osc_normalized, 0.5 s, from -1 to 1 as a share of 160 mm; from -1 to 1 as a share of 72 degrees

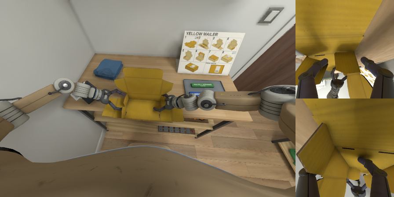R 426 -28 27, 35 63 -69, -94 26 -23, 67, tips 0 -42 146, 0 42 147. L 409 203 42, 22 -68 -70, 98 17 14, 86, tips 0 50 146, 0 -52 146. Base. Head 5 57. Camera 87 7 601, 54 4 -84, 8 -100 0

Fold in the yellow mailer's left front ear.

[0.002, -0.001, -0.001, 0.000, 0.000, 0.000, -0.10, 0.000, -0.006, 0.002, 0.000, -0.004, -0.010, 0.061, -0.242, -0.063, 0.032, -0.056, 0.033, -0.20, 0.000, 0.000, 0.000, 0.000, 0.007, -0.001, 0.000, 0.000, 0.000, 0.000, 0.000]
